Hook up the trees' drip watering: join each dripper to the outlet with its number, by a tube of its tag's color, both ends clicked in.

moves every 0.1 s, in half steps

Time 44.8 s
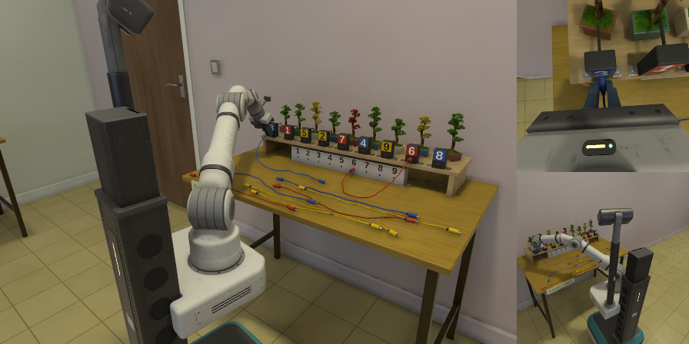C521 R509610668538583542575499434013e475554552

R522500525
hold
hold
R514500517
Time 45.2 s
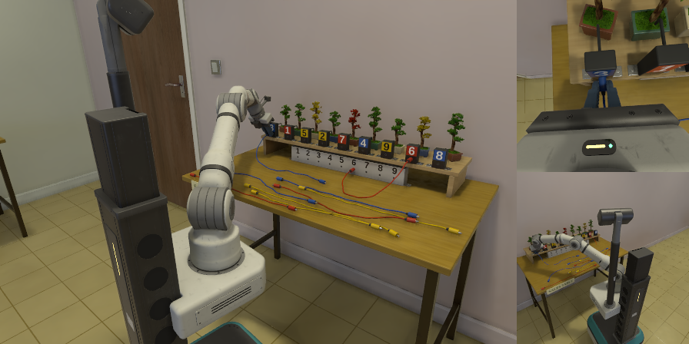C521 R509610668537583541575499434013e475554552

R507500508
R503500503505498498500
R499500497
hold
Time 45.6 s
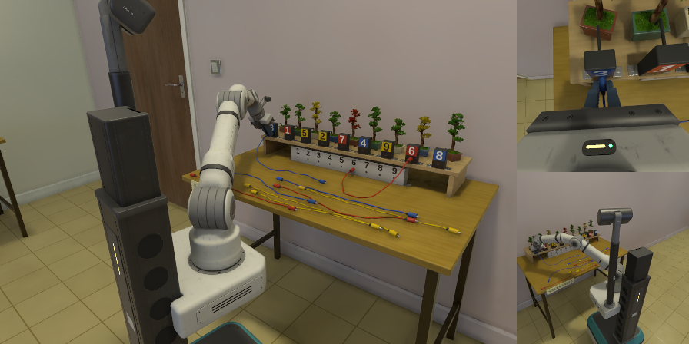C521 R509610668538582543575500434013e475551550

hold
hold
R499498497500502500513
hold
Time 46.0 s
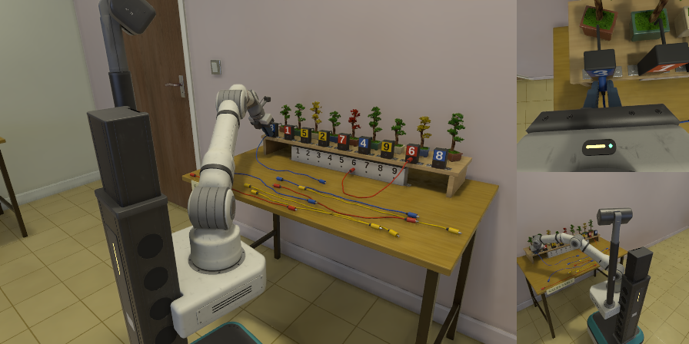C521 R509610667538582543575500434019e475551550

hold
R498500499
R496494498
R493484492
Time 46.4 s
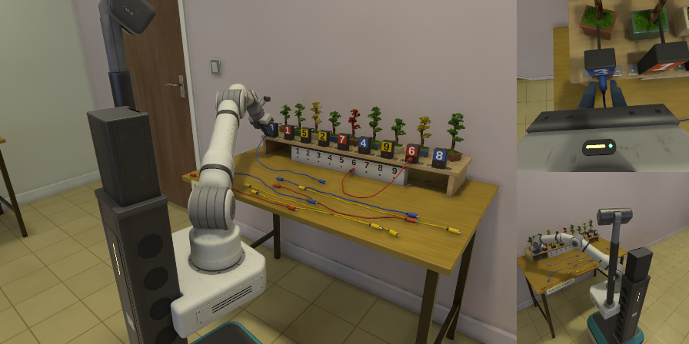C521 R508610667538582543575500434026e474551550

R489464482500504500500
R485444469500512500500
R496440456500522500500
R517452442500532500500
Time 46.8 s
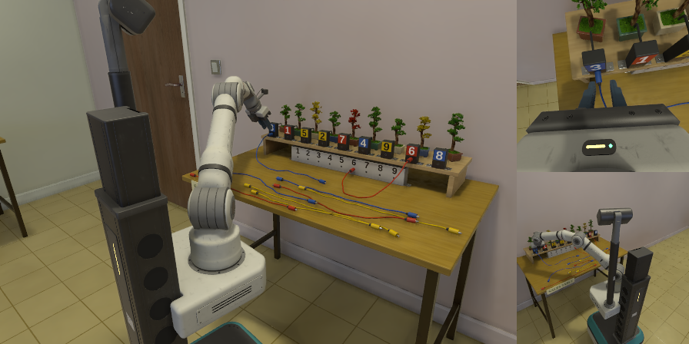C521 R507600660542582539568500427026e472544546

R537474433500538500500
R546486427500540500500
R550494424498540499500
R552496420498542499500
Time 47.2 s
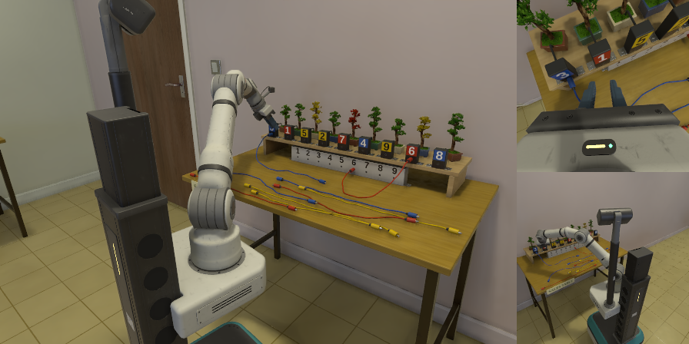C521 R516597646551582526545500411026e473537539

R552500420500542500500
R549500421500540500500
R549500421500540500500
R549500421498542499500
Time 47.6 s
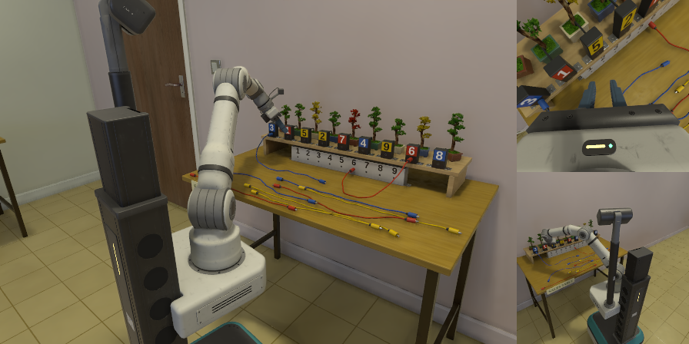C521 R526597630556582511518501402026e476532534

R549498421498542499500
R550498419500540500500
R549500421500540500500
R550498419500540500500
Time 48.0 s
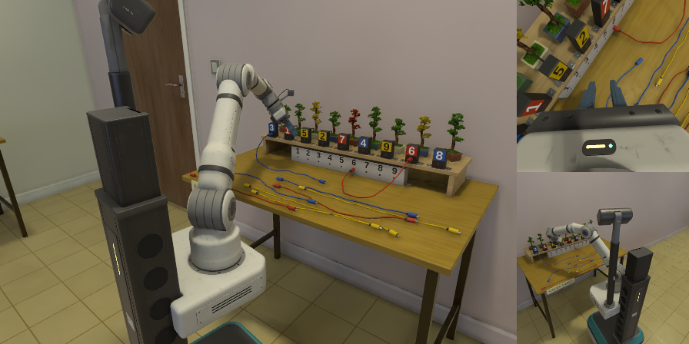C521 R536597614557582495490501400026e479529529

R548502423498542499500
R548504423500542500500
R544512428500540500500
R543522429500540500500
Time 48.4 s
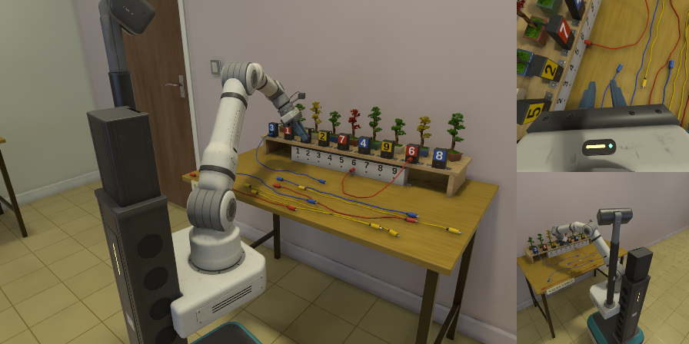C521 R546599599553582479463501407026e484527526

R540532435498540499500
R538544440498542499500
R533556447500540500500
R529566450500540500500
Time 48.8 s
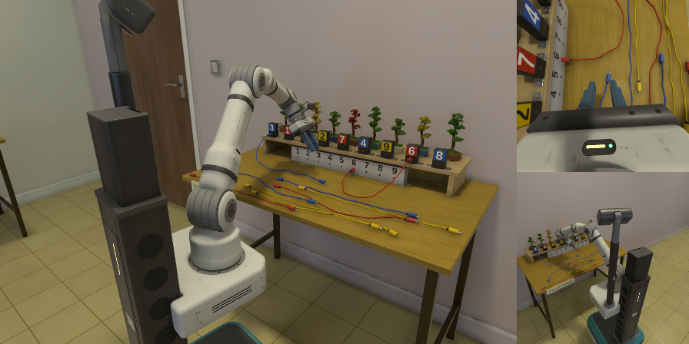C521 R553608587545582465438500422026e490530527

R526570457500538500500
R523570464500536500500
R517560473500530500500
R510544483500520500500
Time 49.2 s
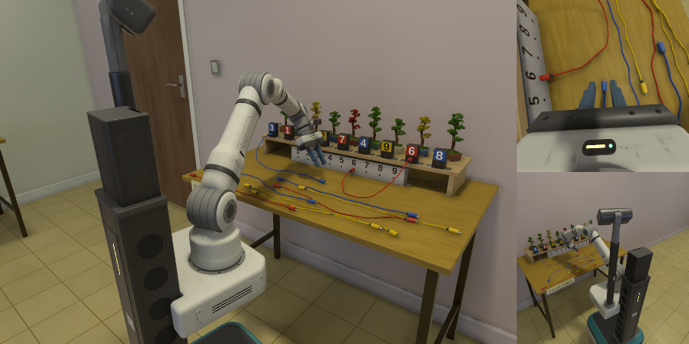C521 R558622580536582455421500438026e497536531

R506526492500512500500
R501510498
hold
hold
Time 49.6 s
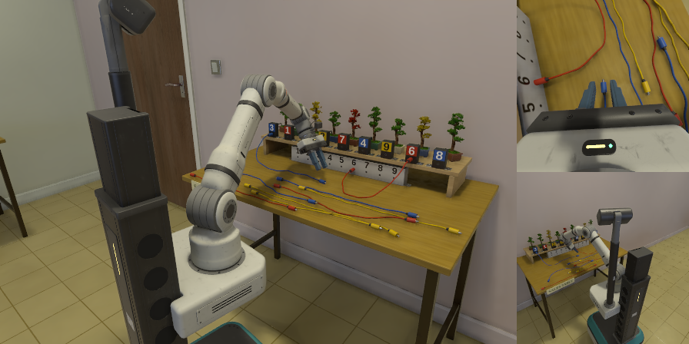C521 R558624580534582454419500441026e498538532

hold
R500508500
R500518500
R500534500500498500500
R499546502
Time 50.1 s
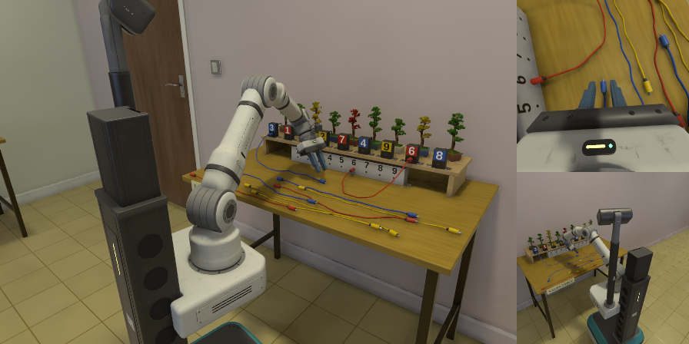C521 R558627580534582454420500441026e499539533

R499548502500498500500
R500544500
R500534500
R500522500
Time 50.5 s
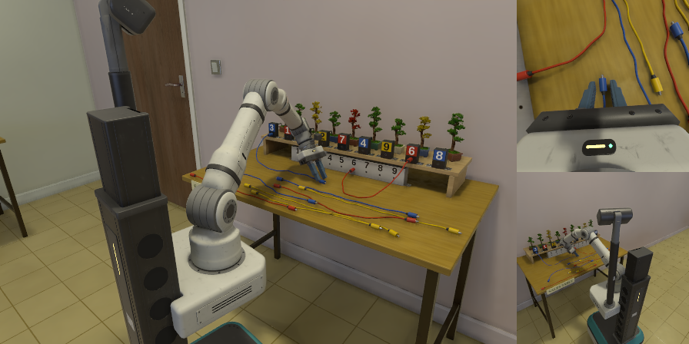C521 R558636580535582454420500440026e500542535

R500510500
hold
R500500500
R500500500500498500474
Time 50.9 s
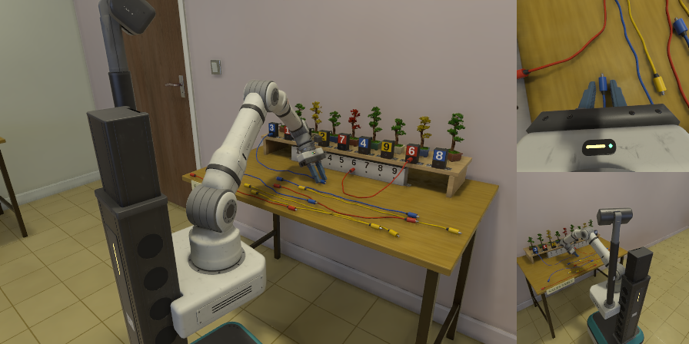C521 R558638580535582454420500440026e500543536

hold
hold
hold
hold
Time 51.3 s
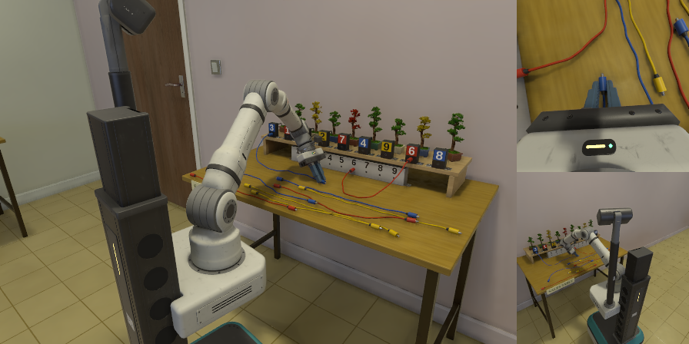C521 R558638580535582455421500439013e500542536

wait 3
R500486500500498500500
R499470502500492500500
R498456505500482500500
R497452512500472500500
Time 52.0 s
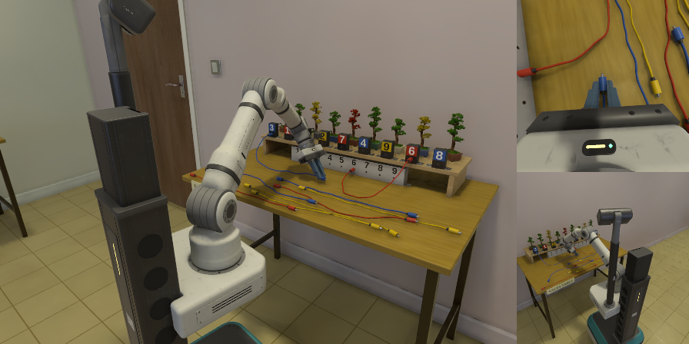C521 R558633581538582457424500435013e498539534

R495462520500464500500
R495476526500460500500
R491490529500458500500
R490496531500458500500
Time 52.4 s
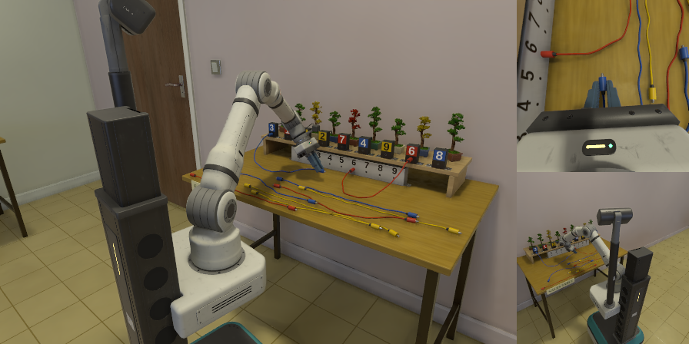C521 R557627585548582468444500417013e494534530

R492498532500458500500
R492500532500458500500
R491500533500458500500
R490500533500458500500
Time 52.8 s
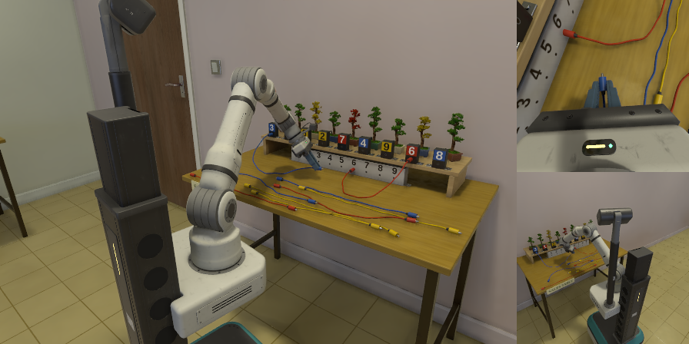C521 R555627592555582483471500404013e491531528

R492500532500460500500
R493502530500458500500
R492500532502458501500
R492502532502458501500
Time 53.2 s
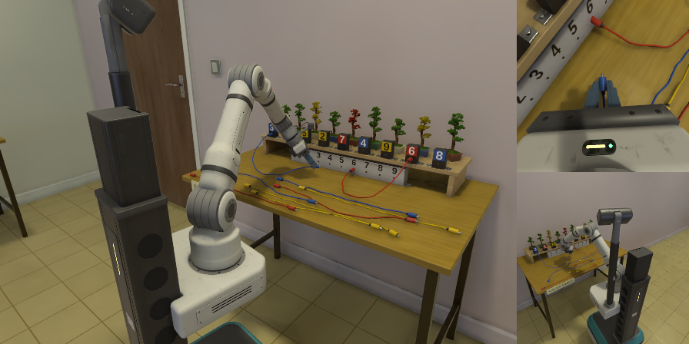C521 R553627598558581500499500400013e489529526

R494502532500458500500
R496504533500458500500
R496504533500458500500
R499506532500460500500
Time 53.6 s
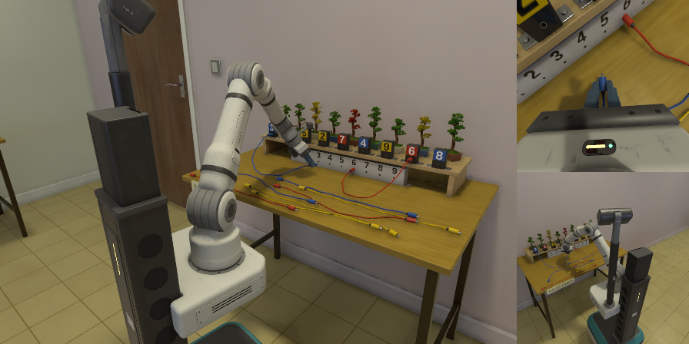C521 R552628605556581516528500404013e489528525

R500506533500458500500
R500508533500458500500
R502510534500458500500
R504512535502460501500
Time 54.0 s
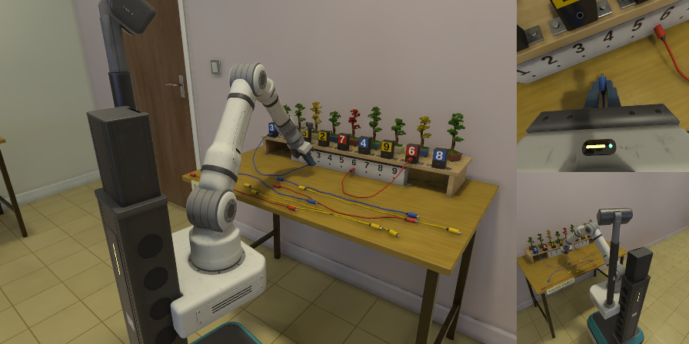C521 R552630612549581531555499416013e491528524

R507514532502462501500
R506514529500464500500
R507512523500472500500
R506508516500482500500
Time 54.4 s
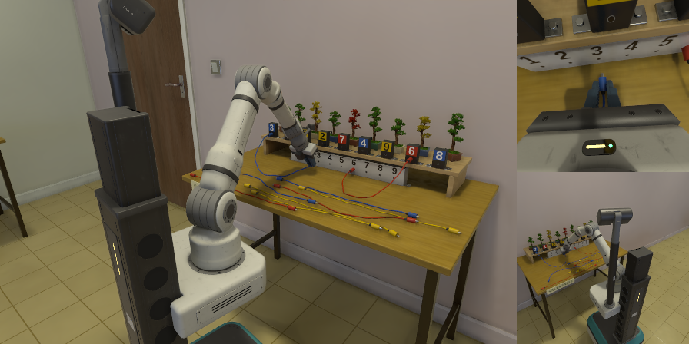C521 R554633618540581542573500432013e495531526

R504502506
hold
hold
hold
R507498510500498500500
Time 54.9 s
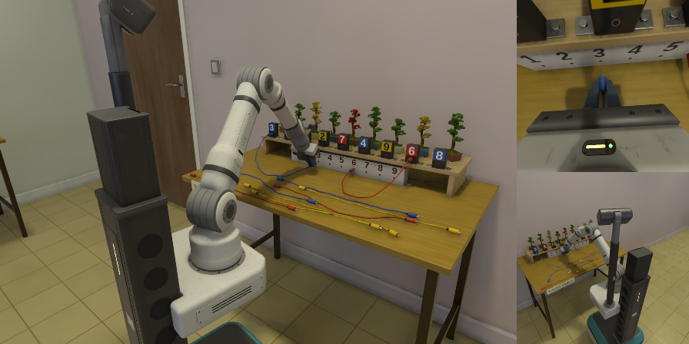C521 R554633618539581544575500434013e496531526

R514498517
R521500522
R521498522
R517498521
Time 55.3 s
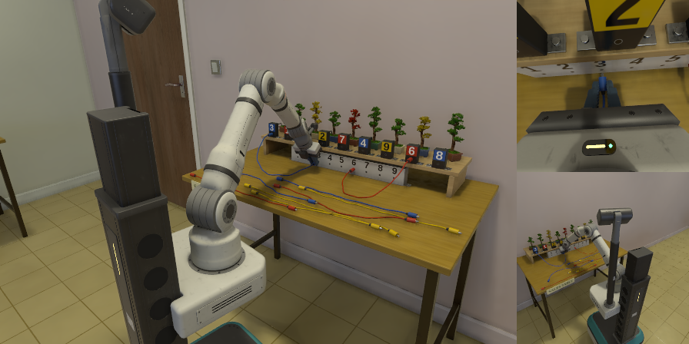C521 R558633622538581544576500435013e498534528

R513500515
R512498512503500499500
R513498515
R515500516503500497500
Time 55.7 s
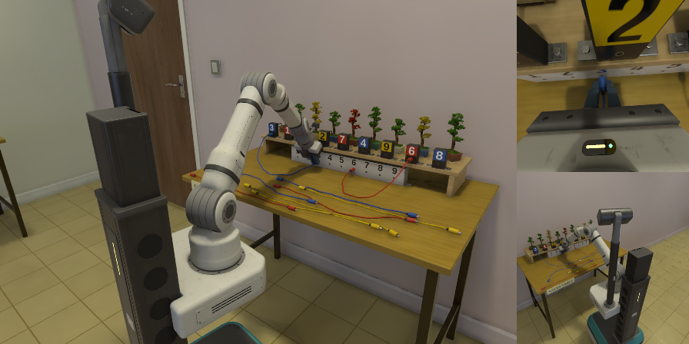C521 R559633624538582544576500435013e499535529

R518500519504500495500
R519500522
R519500522
R518500519
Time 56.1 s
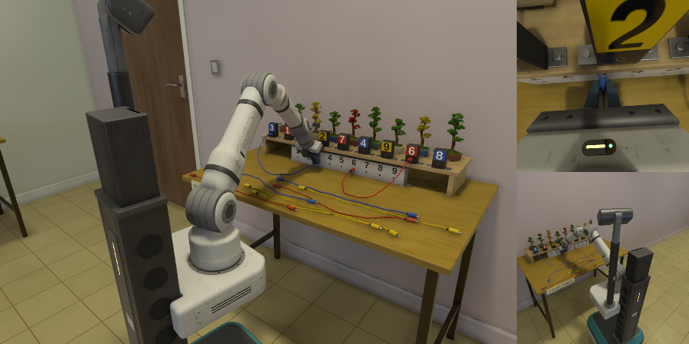C521 R560633625538582544576500435013e499536530

hold
hold
R512500512
R506500507503500497500
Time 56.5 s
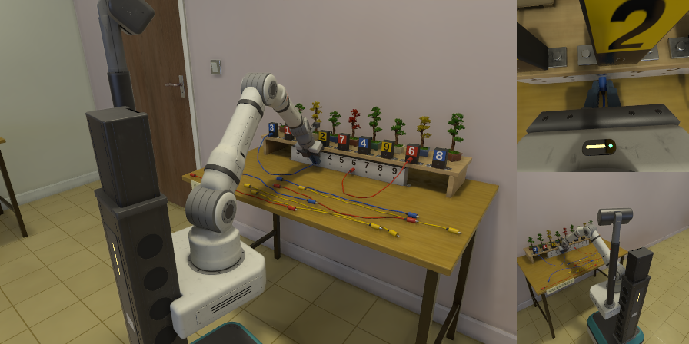C521 R560633625538582544576500435013e499536530

R501500503
R498500499503500499500
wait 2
R498500499
hold
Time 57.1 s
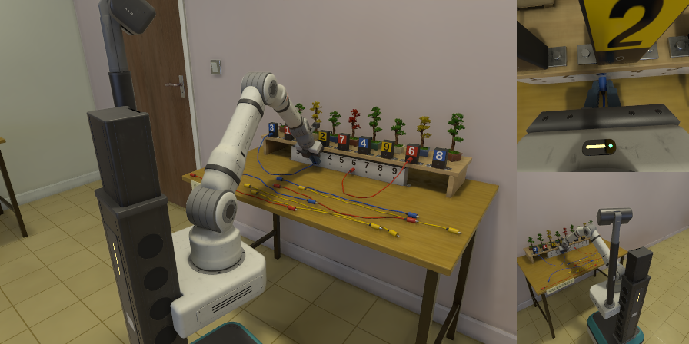C521 R560633625538581544576500434013e499536530

hold
R496500498500500500513
hold
hold
hold
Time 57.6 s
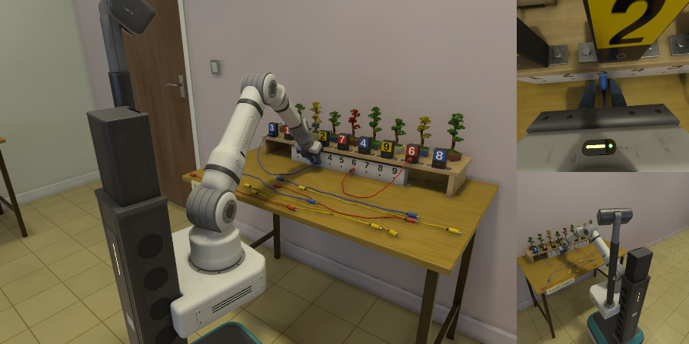C521 R559633625538581544576500434026e498536529

R499494497
R493484490
R489464480500504500500
R485442469500508500500
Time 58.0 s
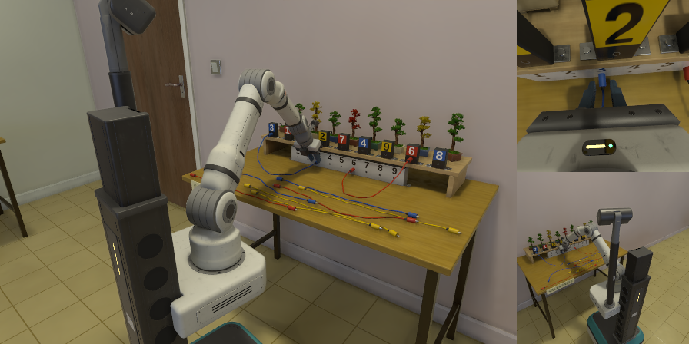C521 R558628622539581544574500433026e497533527

R499436449500518500500
R525452421500528500500
R546474402500536500500
R556490396500538500500
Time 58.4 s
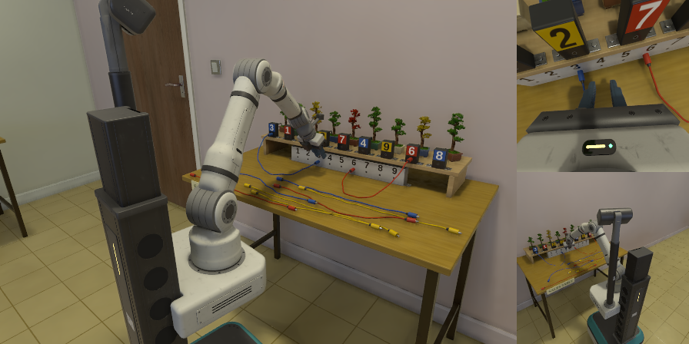C521 R563620606547581536560501420026e494525518

R557496394498538499500
R557498394497538501500
R555500393499538502500
R555500393500538500500
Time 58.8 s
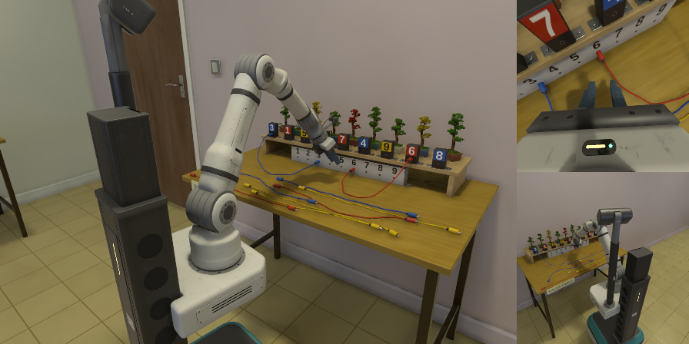C521 R575620585554582522537501407026e496521510

R555500393498538499500
R556498396498538499500
R557500394500538500500
R555500393500538500500
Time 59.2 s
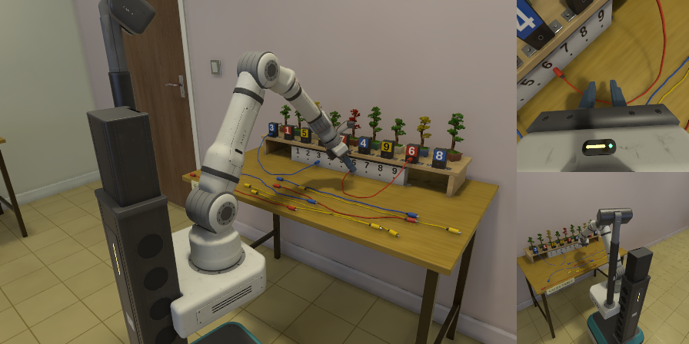C521 R586620564557582507512501401026e499519504

R555500393500538500500
R554498395498538499500
R557498394498536499500
R555498393500536500500
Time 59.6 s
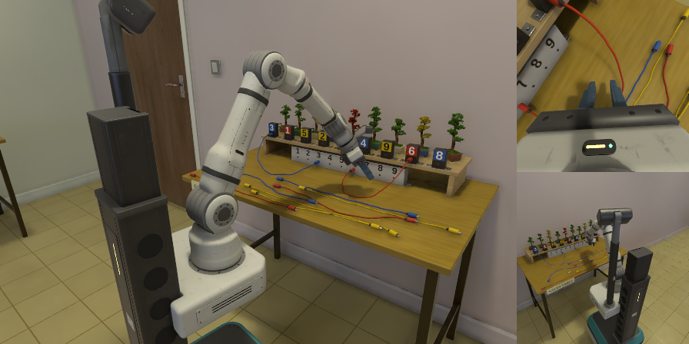C521 R597620542557582492486500401026e503519499

R555500393500538500500
R554500395499538502500
R556500396499538502500
R555500393500538500500
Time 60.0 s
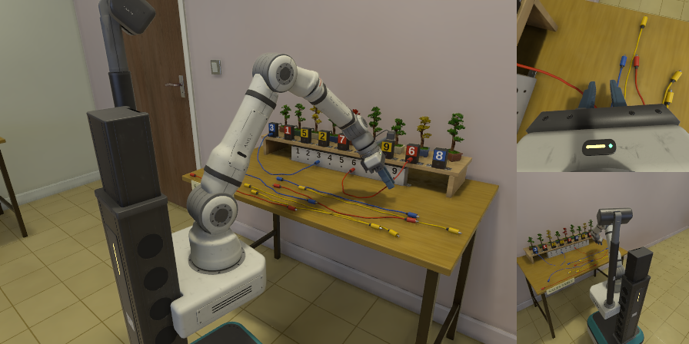C521 R609620521552582478461500408026e509521495

R553500399498536499500
R548504408498534499500
R536512431500526500500
R519522463500518500500
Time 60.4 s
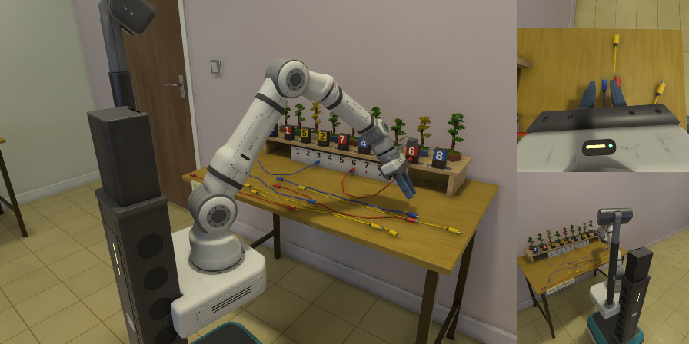C521 R617622504546582468442500418026e517524491

R506522487
hold
R500504500
hold
hold
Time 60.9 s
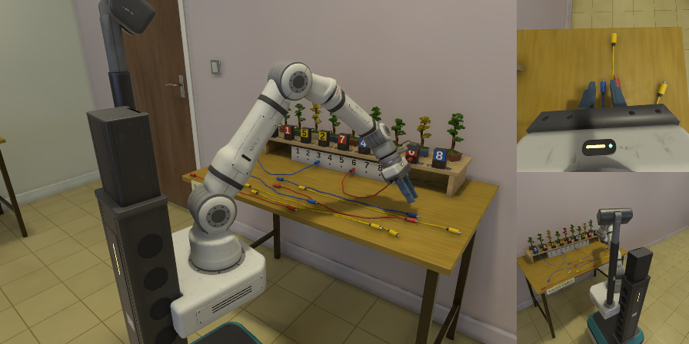C521 R618624504546582466441500419026e519526491

R500506500500504500500
R500516500500506500500
R501534503500508500500
R501546503498510499500
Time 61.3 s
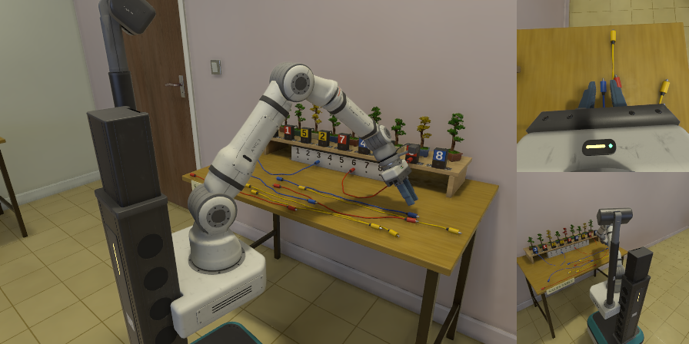C521 R618627504545582465438500422026e521528492

R502550501
R502544501501504498500
R499532497
R498522499
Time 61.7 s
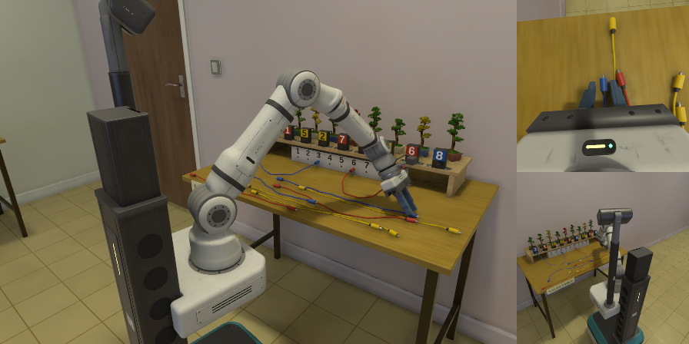C521 R618636504544582463435500424026e525532495

R500512500
hold
hold
R500504500500500500473
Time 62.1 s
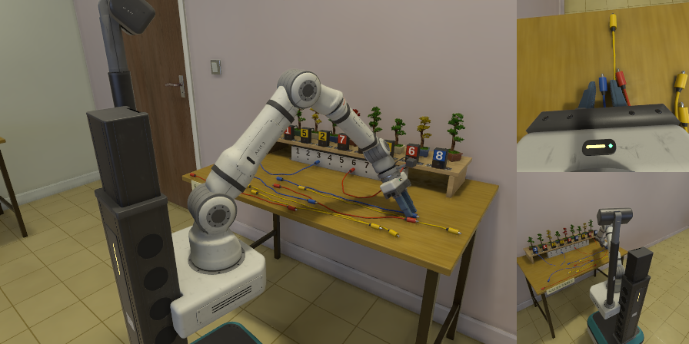C521 R618637504544582463435500424027e526532495

hold
hold
R502504501502500501500
hold
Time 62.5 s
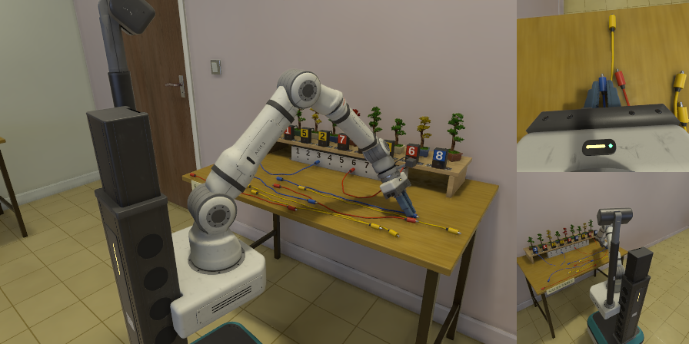C521 R618637504544582462435500424013e526532495

hold
hold
hold
R502492501500498500500
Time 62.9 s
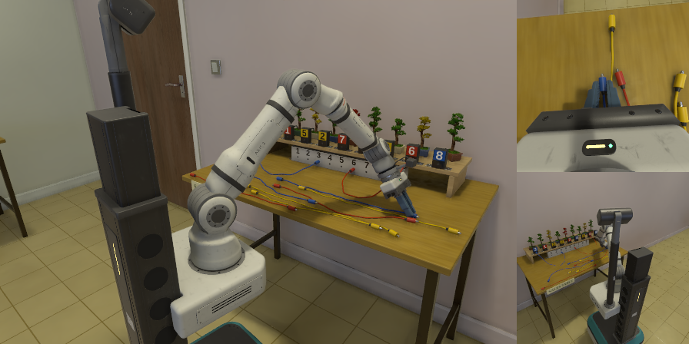C521 R618637504543582462435500424013e526532495

R501474503500496500500
R500444509500488500500
R497422516500480500500
R494418528500470500500
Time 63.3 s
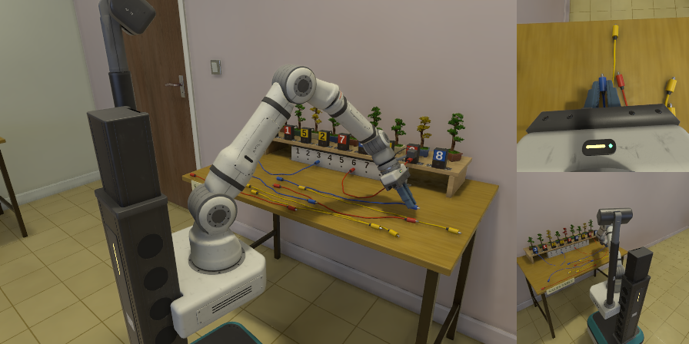C521 R618628505546582466441500419013e521528493

R492428538500464500500
R489442548500458500500
R489456554500458500500
R487470562502458501500
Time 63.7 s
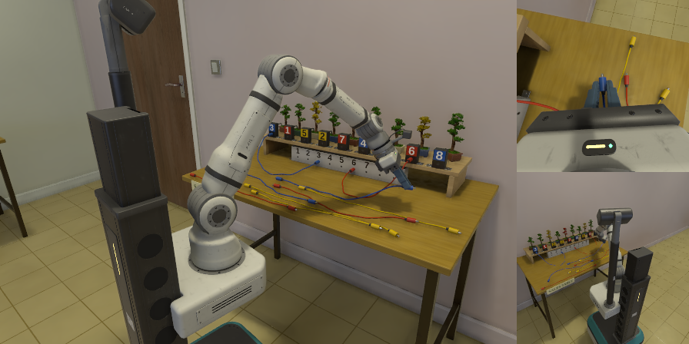C521 R616616514554581479465500407013e512521491

R486480566502460501500
R484486570500458500500
R485492572500458500500
R484496574500458500500
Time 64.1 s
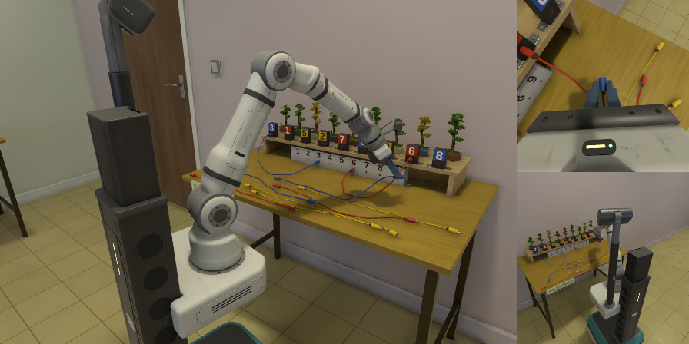C521 R613612528558582495493499400013e508519491

R484500574502458501500
R483504576503458499500
R485508572503460499500
R487514569500460500500
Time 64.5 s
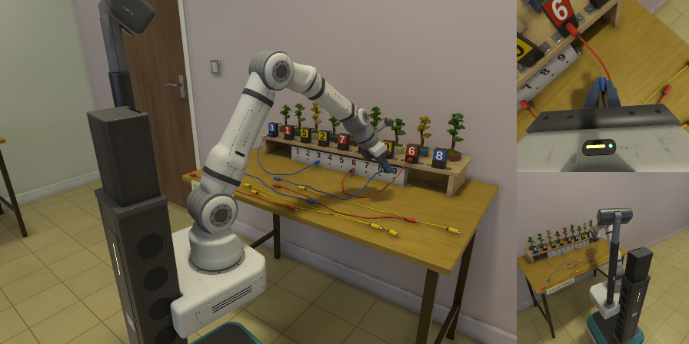C521 R610613543557581512521500402013e507519493

R486520566500458500500
R485534561500458500500
R488544556502458501500
R493552554502458501500
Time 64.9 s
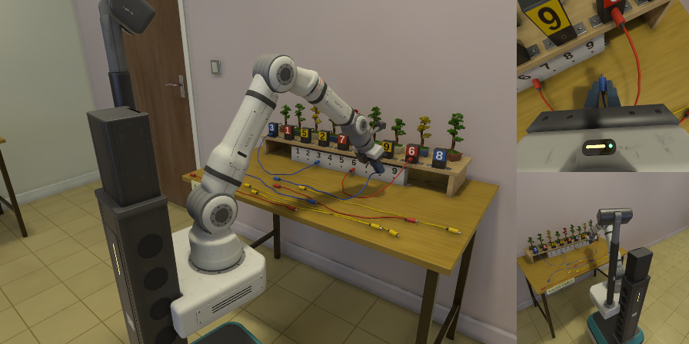C521 R607619556551581528548500412013e510522496

R497556556500458500500
R502556558500460500500
R508548561501464498500
R510534551503472499500
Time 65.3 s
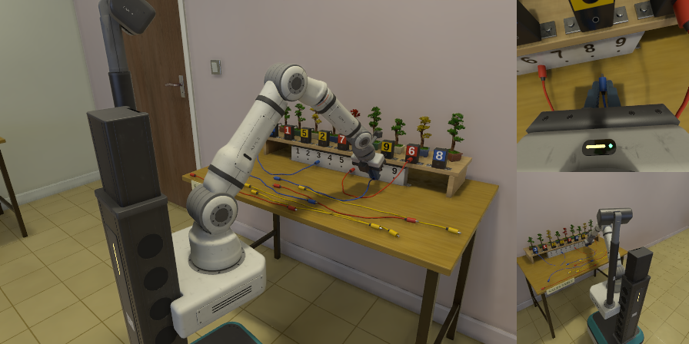C521 R607630567542581540569500428013e518529502

R506520536502482501500
R503506517500490500500
hold
R499498502
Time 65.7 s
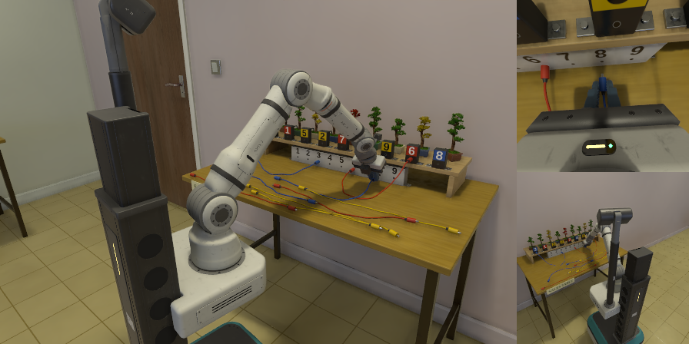C521 R608633572539581544575500434013e521532504

hold
hold
R508498506
R518496515
